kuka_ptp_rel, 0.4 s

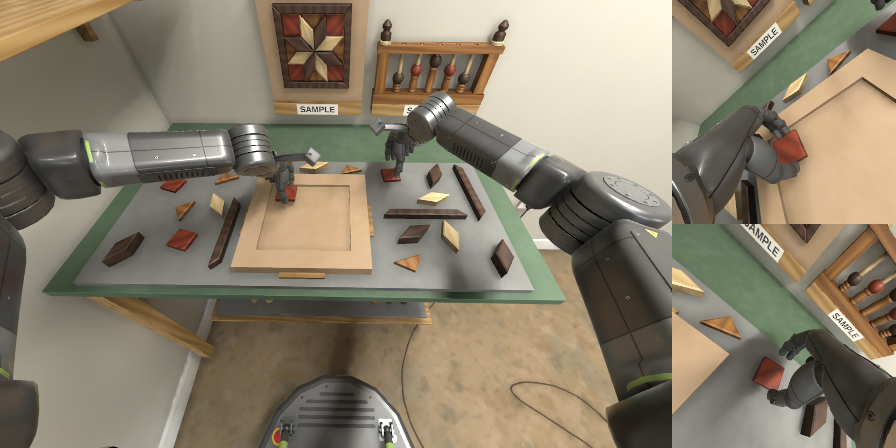R joints 83 26 -79 64 57 -60 36, 688 -154 62, 0 0 -100, 99 11 0, 58, tips 15 10 125, 24 83 126, 6 83 125, -10 40 66, -21 39 59. L joints 99 35 -107 97 55 -61 75, 579 135 62, 0 0 -100, -100 0 0, 46, tips 16 -15 125, 24 -77 126, 6 -77 125, -10 -41 61, -22 -40 55. Torso joints 255. Base. Head 1 47. Camera 109 1 517, 62 1 -78, 1 -100 0

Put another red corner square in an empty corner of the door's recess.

R: GRIP(57.9)
L: PTP_REL {A1 -0.07, A2 0.19, A3 -0.02, A4 0.02, A5 -0.06, A6 0.13, A7 -0.11}
L: GRIP(31.3)
